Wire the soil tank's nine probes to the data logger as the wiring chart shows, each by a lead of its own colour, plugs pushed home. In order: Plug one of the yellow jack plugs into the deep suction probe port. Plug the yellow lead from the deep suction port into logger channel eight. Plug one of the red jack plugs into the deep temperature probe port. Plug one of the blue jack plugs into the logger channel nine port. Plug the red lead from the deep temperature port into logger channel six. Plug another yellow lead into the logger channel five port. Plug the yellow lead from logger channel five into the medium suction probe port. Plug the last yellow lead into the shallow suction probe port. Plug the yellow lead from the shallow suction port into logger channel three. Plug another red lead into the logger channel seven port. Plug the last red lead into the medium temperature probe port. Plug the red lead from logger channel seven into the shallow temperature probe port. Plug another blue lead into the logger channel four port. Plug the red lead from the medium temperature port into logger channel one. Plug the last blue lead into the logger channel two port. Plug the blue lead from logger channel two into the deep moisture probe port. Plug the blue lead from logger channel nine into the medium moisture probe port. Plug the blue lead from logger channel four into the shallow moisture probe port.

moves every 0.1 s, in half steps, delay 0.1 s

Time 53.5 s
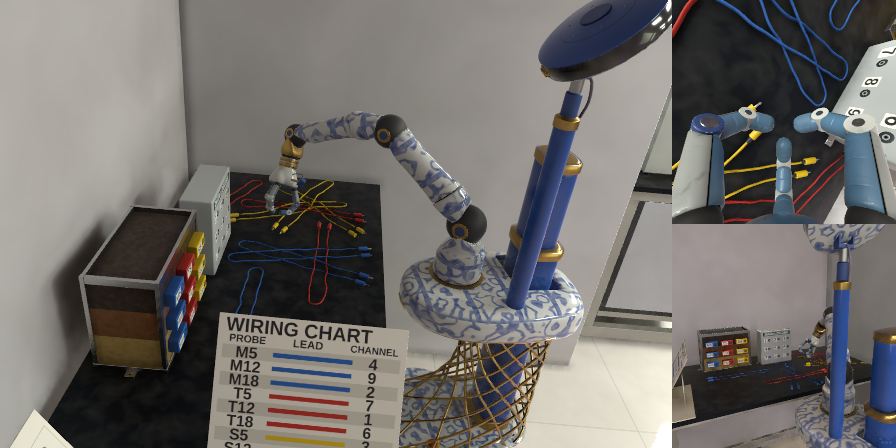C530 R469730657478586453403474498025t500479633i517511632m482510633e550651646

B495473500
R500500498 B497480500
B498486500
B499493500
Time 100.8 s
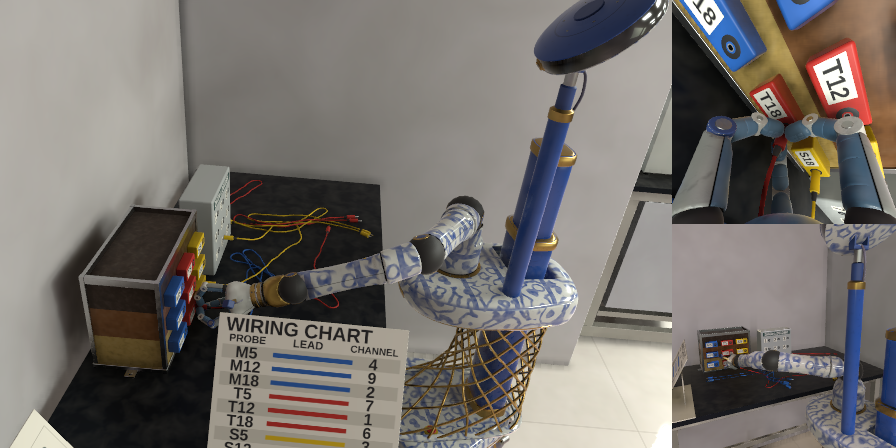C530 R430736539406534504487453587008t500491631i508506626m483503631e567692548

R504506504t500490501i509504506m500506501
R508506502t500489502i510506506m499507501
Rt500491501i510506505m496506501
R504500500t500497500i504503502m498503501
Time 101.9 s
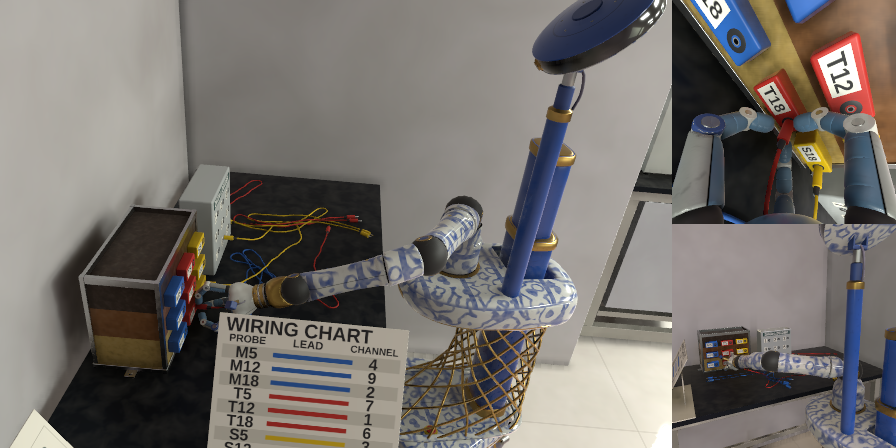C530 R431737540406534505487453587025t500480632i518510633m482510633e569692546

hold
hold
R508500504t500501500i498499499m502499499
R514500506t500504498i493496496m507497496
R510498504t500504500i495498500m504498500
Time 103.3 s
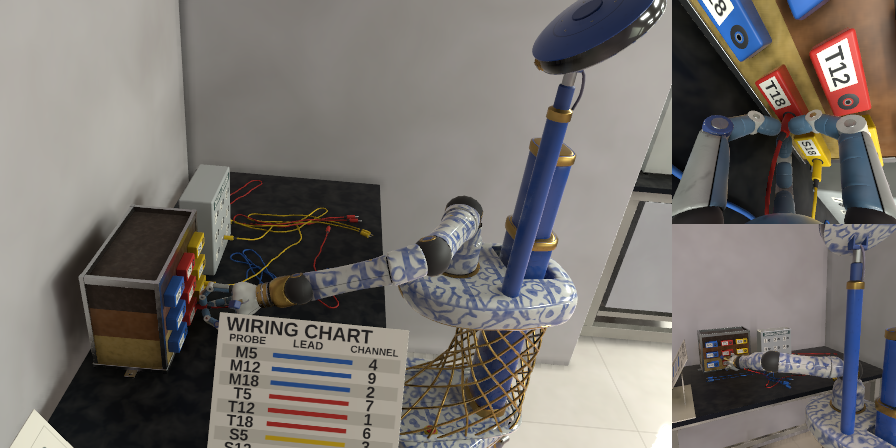C530 R433737540406534504487453587010t500488632i512507632m490506632e571691546

R494502500t500512491i481490485m516491486
R486502500t500513490i480489483m517490484
R482502502t500514490i478488482m519489483
R476502502t500514490i479488483
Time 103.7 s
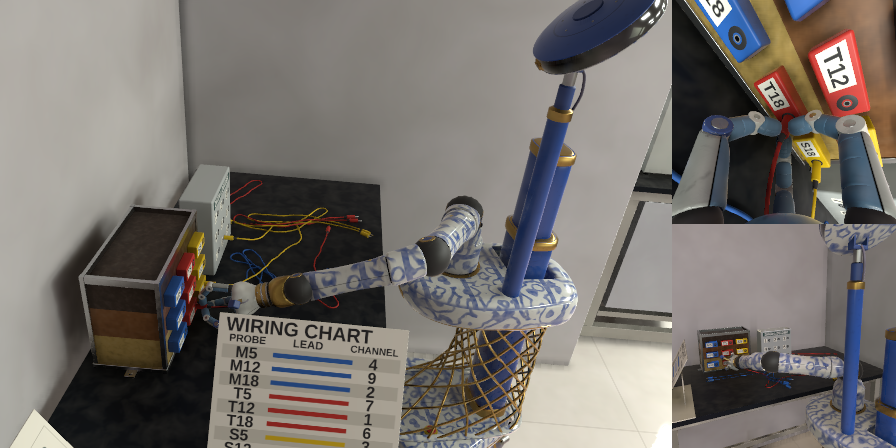C530 R433737540406533505487453587009t500488631i512507631m490506631e570692546

R472502500
R466504500
R464504502
R464506502i483489489
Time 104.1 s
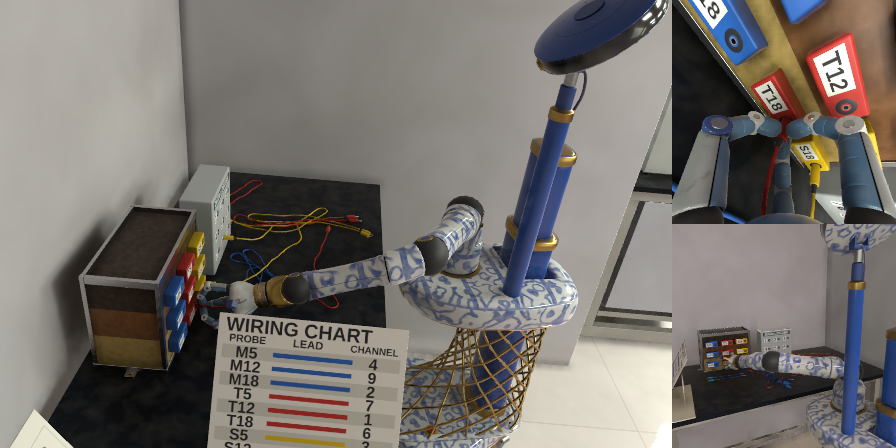C530 R431736540406533505487452587008t500488631i509506627m487505630e568692547

R468506502i485490492m523490483
R474508502t500511492i489493496m519492488
R486508502t500504498i497498501m508497497
R498508502t500499500i501500502m501500500
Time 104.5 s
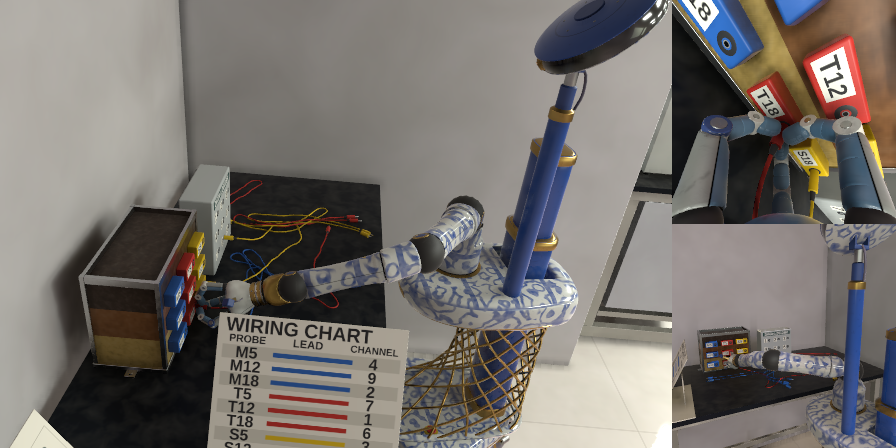C530 R430736540406534504487453587007t500487631i506504622m485504631e566691548

R504508502i501501502m500501500
R508508502t500498500i502501502m499501500
R506506502500500500500t500498499i502502501
R502502502t500497499i501502500m497501500
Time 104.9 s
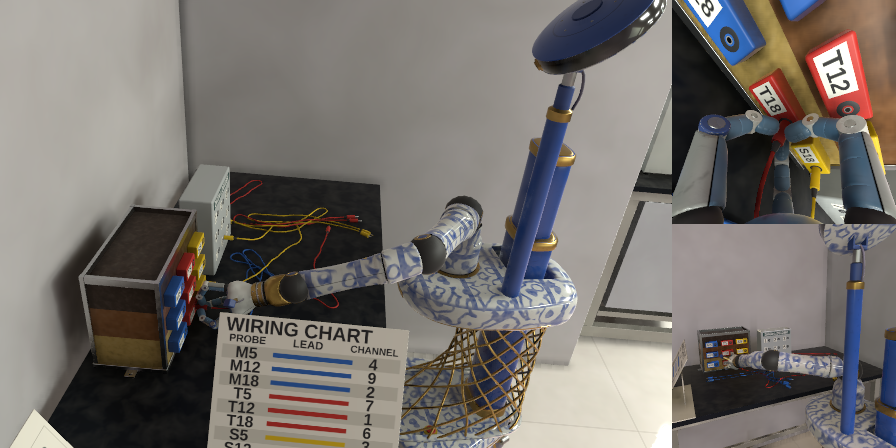C530 R431737541406534504487453587013t500485632i510506625m485505631e569691547

hold
hold
R518492500
R538480500
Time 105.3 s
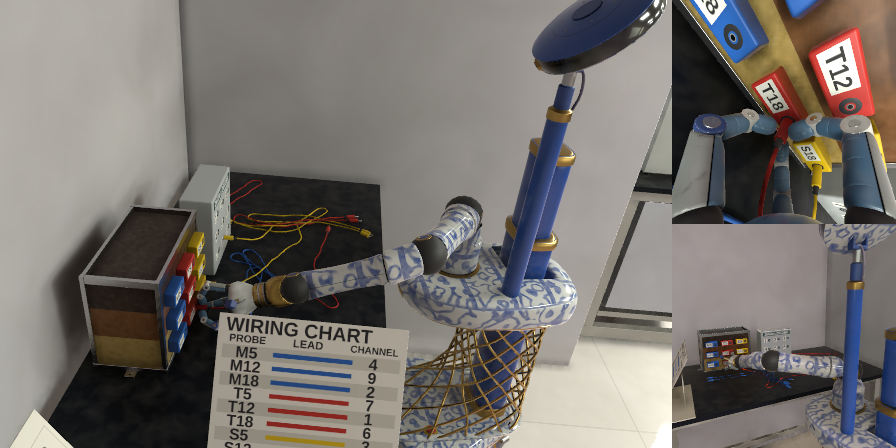C530 R431737541406534504487453587017t500482631i511507625m482506631e569691547

R552462500t500499500i502500502m500501500
R554452502500502500500t500498501i504501505m500503501
R564446510498514500500i505502506
R578448517500528502500t500498501i505502505e580480481
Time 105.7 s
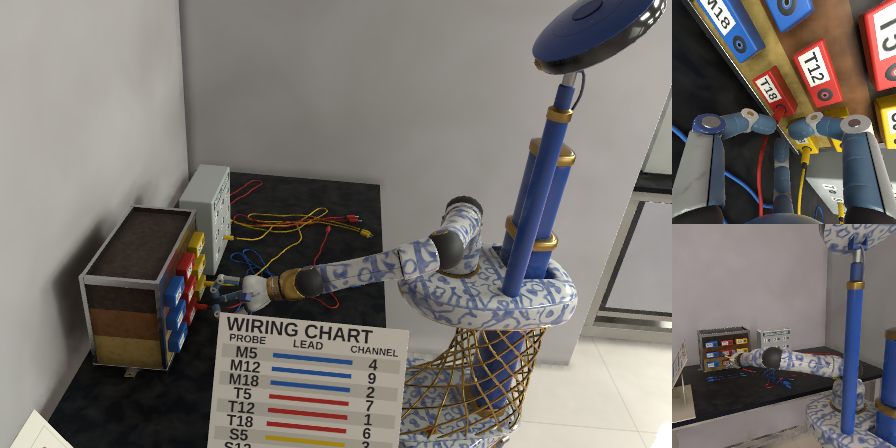C530 R443729541406534505488453587020t500481631i513508628m482508632e583682543

R592464529500544504500t500499501m500502501e584508477
R598480537500558506500i502501502
R600486541502562506500m500501500
R602488541502564506500
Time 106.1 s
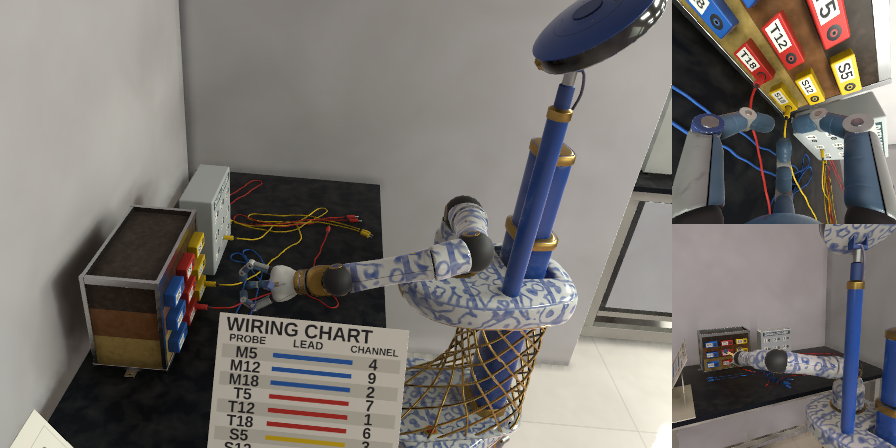C530 R462722548412531535518453586024t500480632i517510632m483510633e599686539

R600490543502564506500
R598492541504564504500
R592494543502566502500
R582500545500566500500
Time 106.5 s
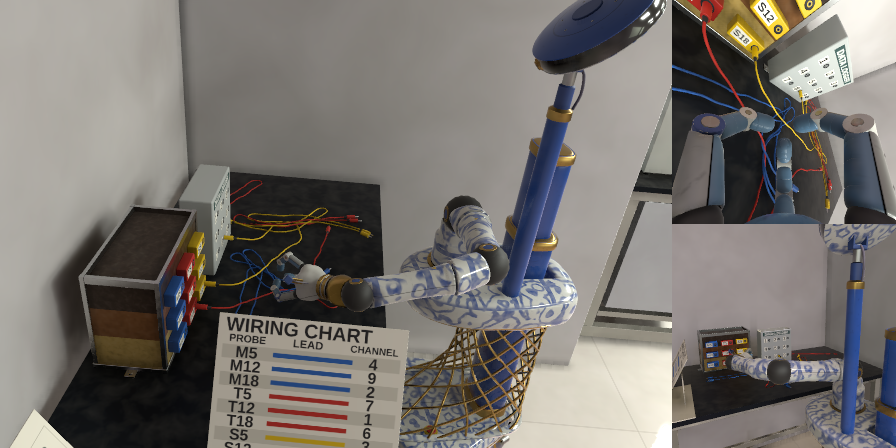C530 R482720556431528567550453572024t500480633i517510633m482510632e604690538

R568506548496564498500
R556512548494564496500i501500500
R544518548488564496500
R534522548484562496500
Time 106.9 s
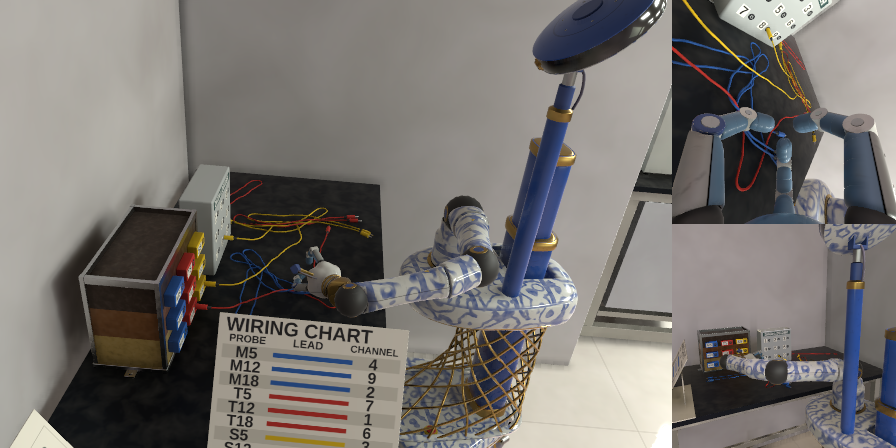C530 R498721567467530589576453544024t500480633i517510633m482510632e596692538

R528526550480560496500
R524528550476558498500
R522526548468554502500
R522526544462550504500
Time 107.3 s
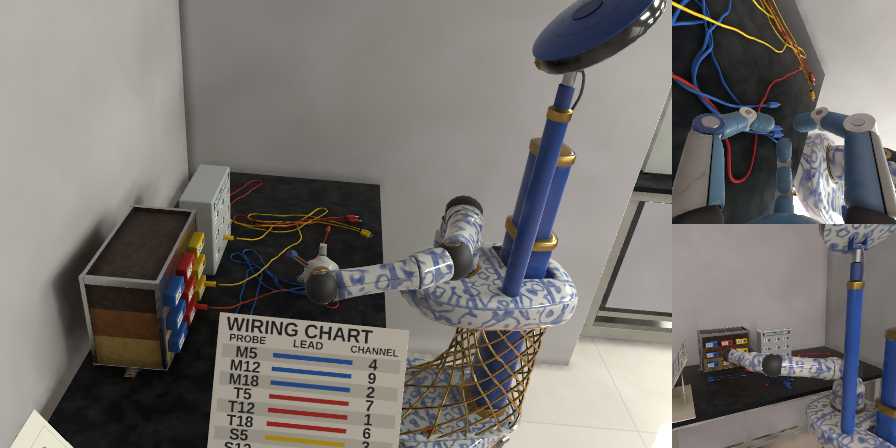C530 R506727577507543590588455515025t500480633i518510633m482510632e581690542

R520526540458544508500
R516524536456536514500
R516520532456532518500
R516518526460526518500e510454512
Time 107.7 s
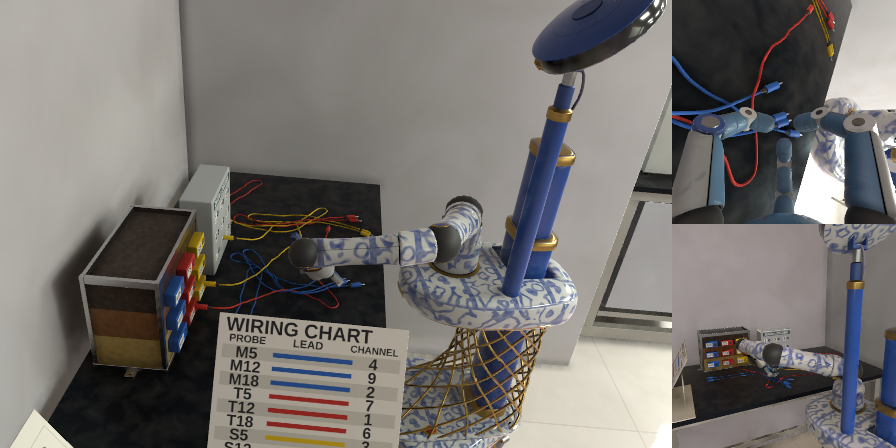C530 R511733584529568568593464497025t500480633i518510633m482510632e575680546

R512516518468518514500e510478504
R508510512478512512500e510490500
R504504508488508506500
R500500502496502502500
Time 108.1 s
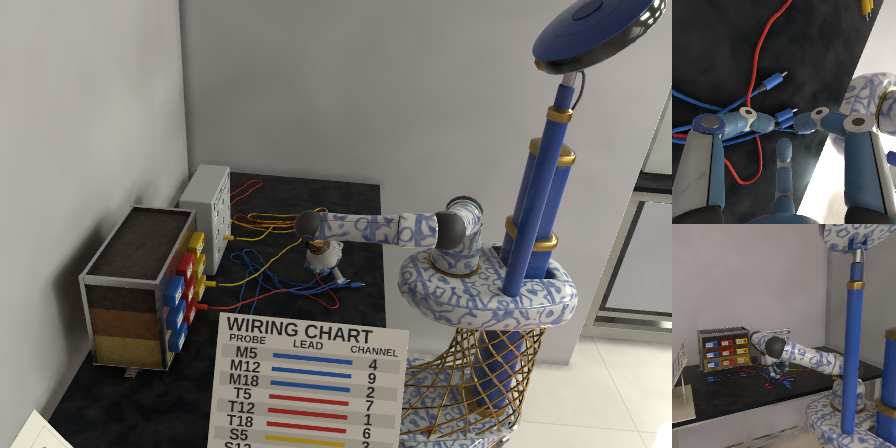C530 R514736588528584545596473490025t500480633i518510633m482510632e578674547

R500500500
hold
R500500502500498500500t500497500i502502500m498501500
R500500504496490502500
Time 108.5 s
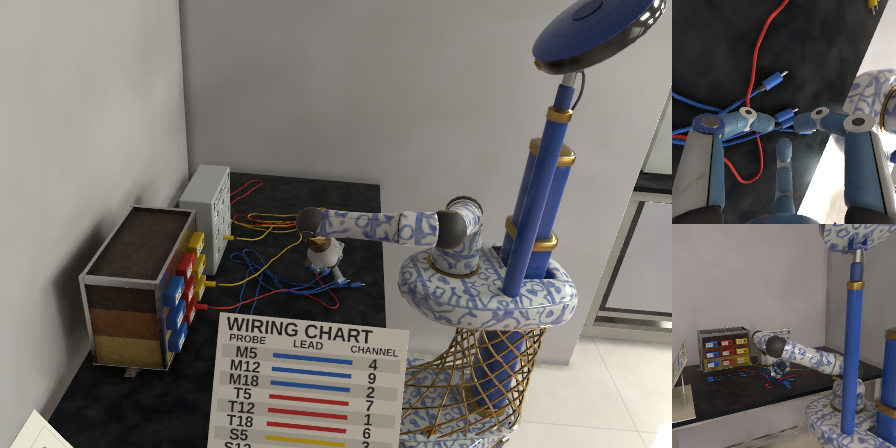C530 R514737588528586544596474489025t500480633i518510633m482510632e578673548

R500502506494480504500t500498500m498501500
R500502508490468504500
R498504512486458506500
R500504514484450506500
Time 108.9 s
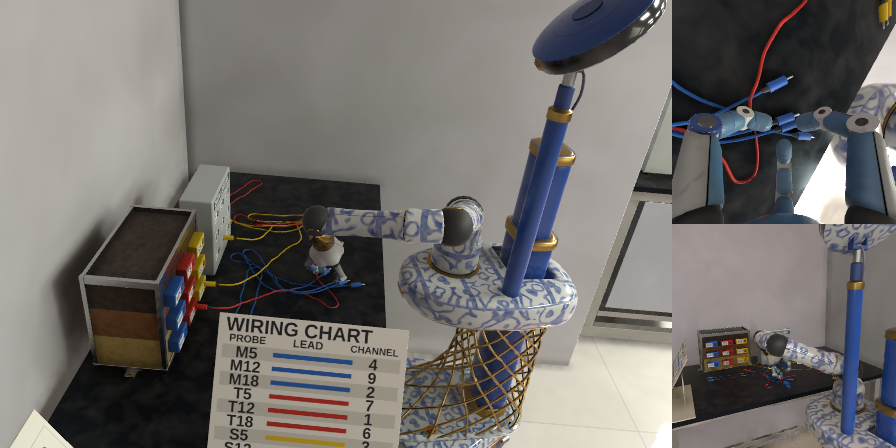C530 R514737589518589542597476508030t500477633i520512633m480511633e584668548

R500504516482446504500
R498504516480446502500
R498506516480446500500e520444530
R498506518482446498500e510442538
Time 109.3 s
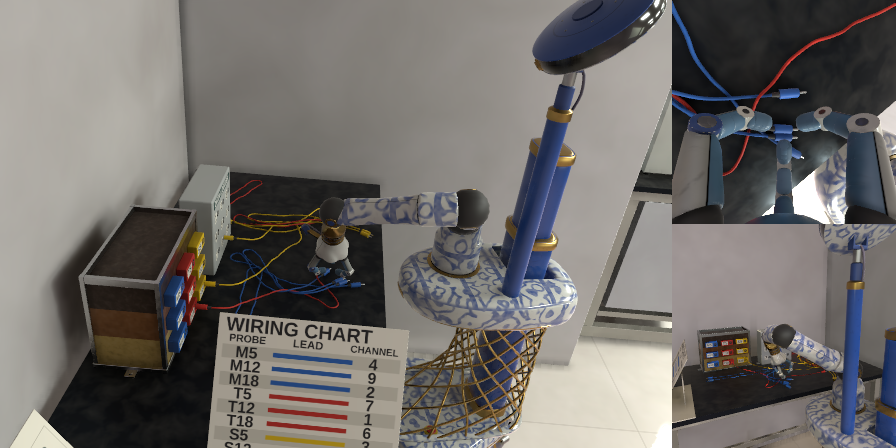C530 R513738592500595533586483548030t500477633i520512633m480512633e590655553

R496504518482446498500e500438548
R496504518482448496500e490438558
R498504518482446494500e480440564
R496506516482446490500
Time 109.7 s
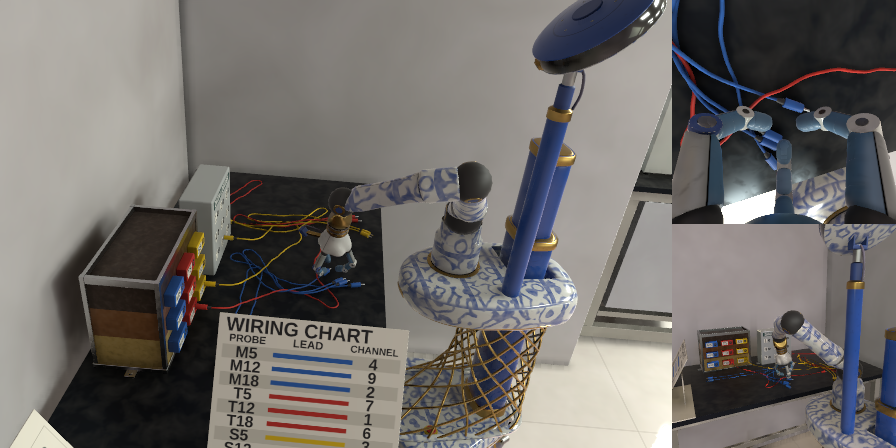C530 R512739595493598520564489576030t500477633i520512633m480512633e589646561

R496504516484446490500
R494504516486448488500
R496506516486452488500
R496520512490464490500
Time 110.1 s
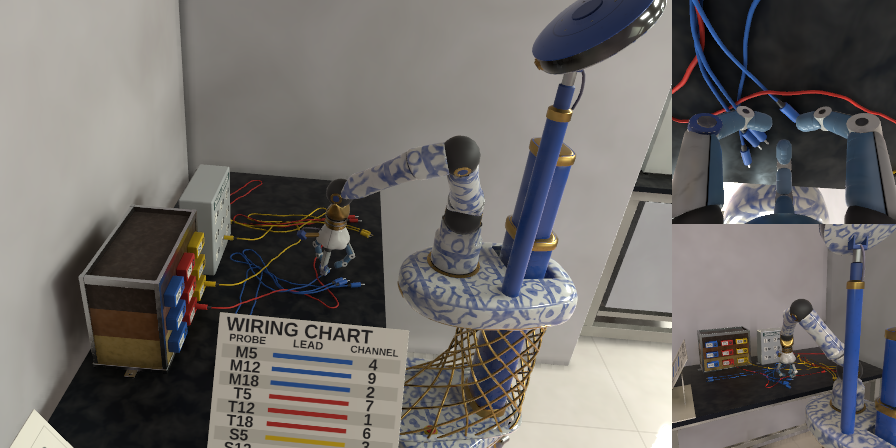C530 R511741599496600504525497597030t500477633i520512633m480512633e580635577

R498536506494478494500
R498540502498490498500
R498536500t500504500i498498500m502499500
R500520500t500506500i493496500m507496500
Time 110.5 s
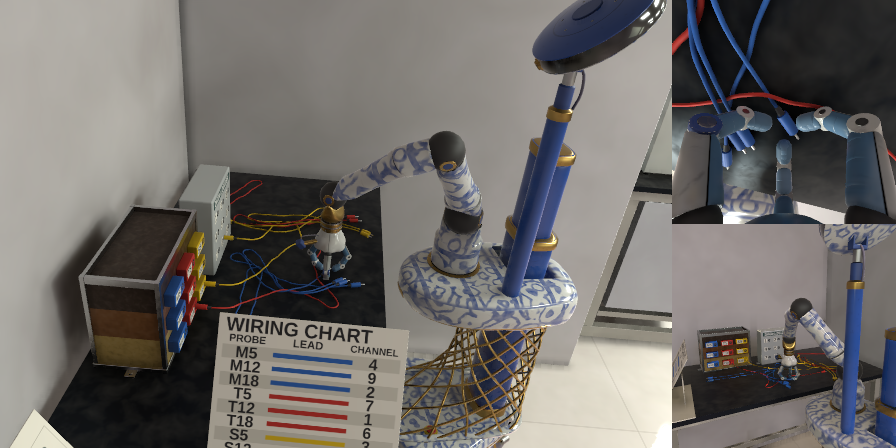C530 R511748600500600500510500599030t500477633i520512633m480512633e574638578

R502510500i491495501m508495501
Rt500503501i497498501m503498501
Rt500498501m500500501
Rt500501499i497498498m503499498
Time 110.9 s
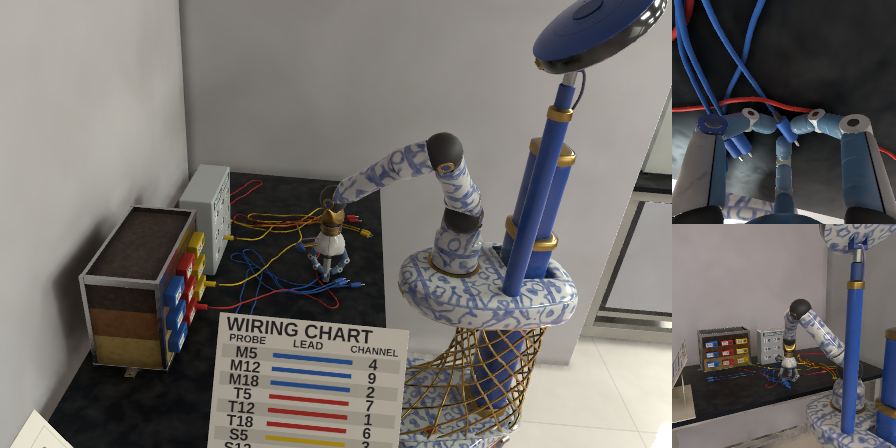C530 R511749600499600500510500599018t500482632i515508632m486508632e574637578

Rt500502499i495497498m504498498
hold
hold
R500482500
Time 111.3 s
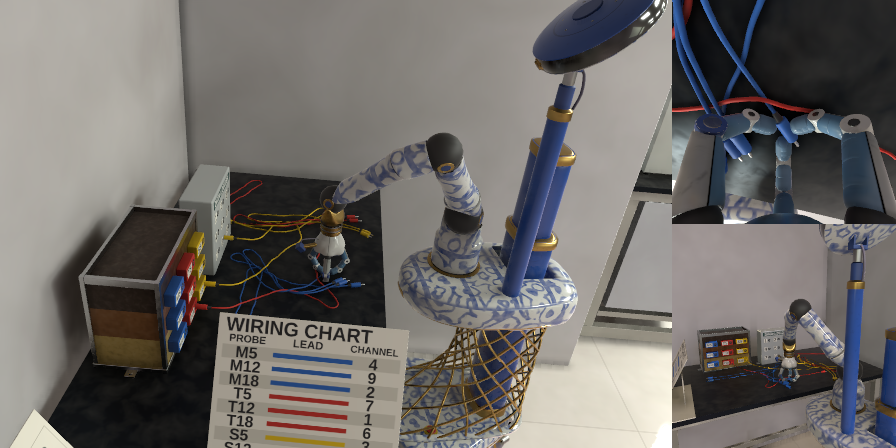C530 R511749600499600500510500599017t500483631i514508631m486507631e574638578

R500458500500500498500
R500440498500492500500m504499499e528480510
R496438492500482500500t500502499e528482512
R492460480500466498500
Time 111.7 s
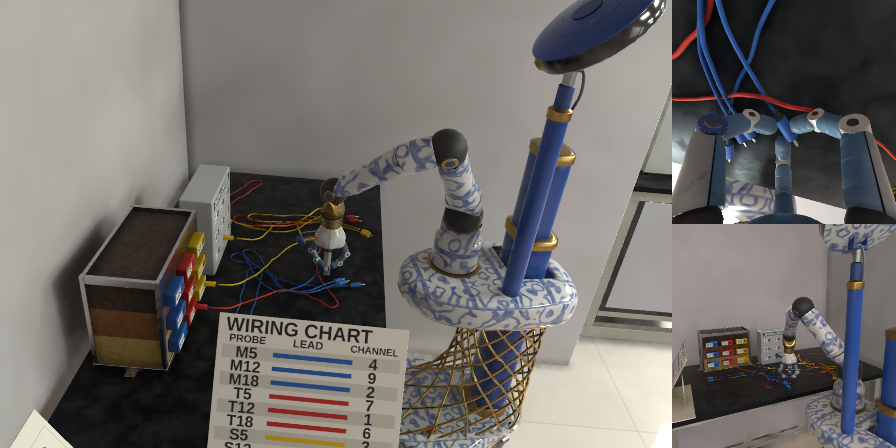C530 R511740599499600500506500600016t500483631i515508633m486507632e580634581

R486486472500450498500i494498497m504499498
R484500466502442500500
R482504464500440500500m505499498
R482504464500440500500
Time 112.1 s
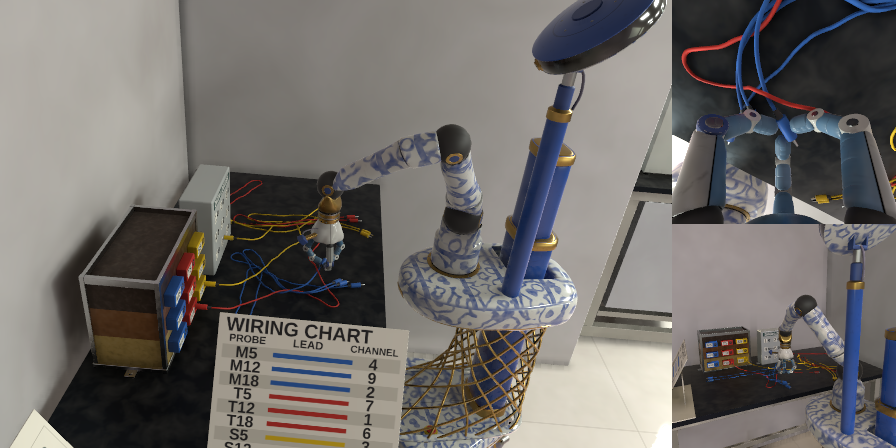C530 R508737594500600500475500597016t500484631i515508633m486506632e579633582

R484504466500440500500
R486502464500440500500
R484502464498440500500
R482504464498440500500i494497497
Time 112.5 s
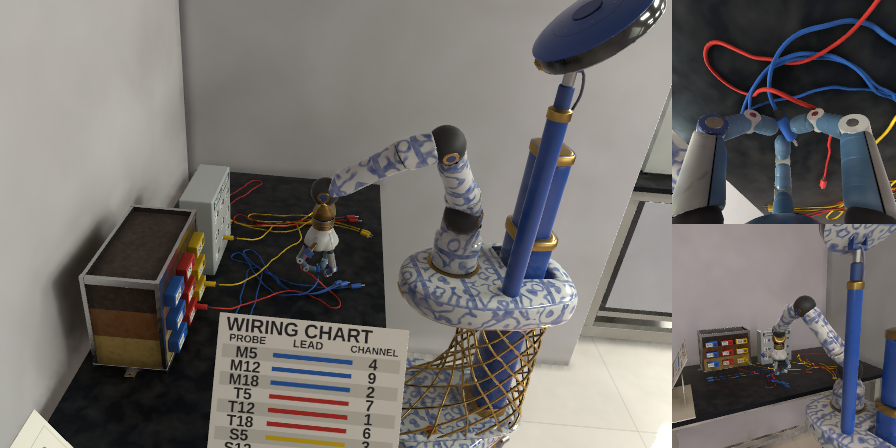C530 R505737586500600501435500576015t500484631i515508633m487506632e576634582

R482502466500440500500e488508496
R484502466500440502500t500502500e488508494
R484502464498440502500
R484504464500440500500m505499498
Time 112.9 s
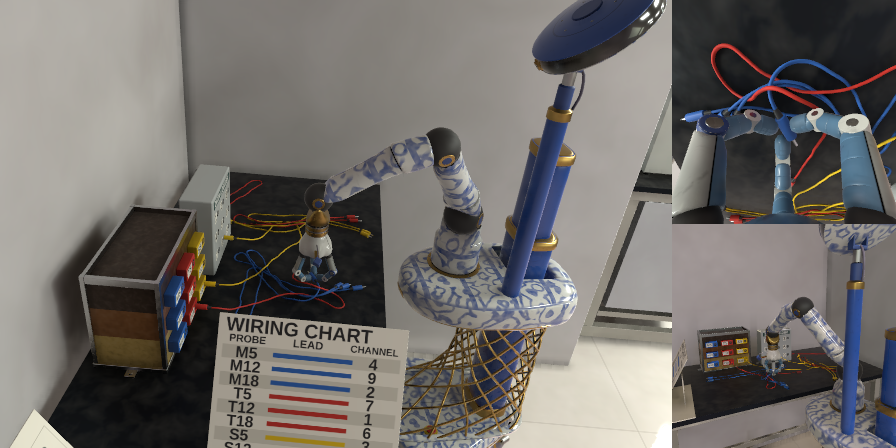C530 R501738578500600500408500540015t500484631i515507633m487506632e573636582

R484504466500438500500
R484502466500440500500
R482502466500440500500
R482502464500440500500i493497497
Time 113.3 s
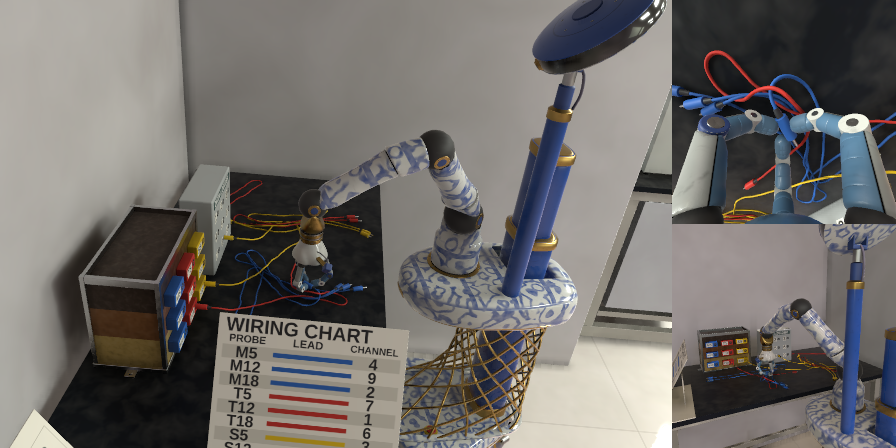C530 R497739571500600500400500495015t500485632i515507633m487506632e570638582

R484502464500440500500
R484502464500440500500t500502499
R482504464500442500500i493497496
R472510464498448500500e476526488
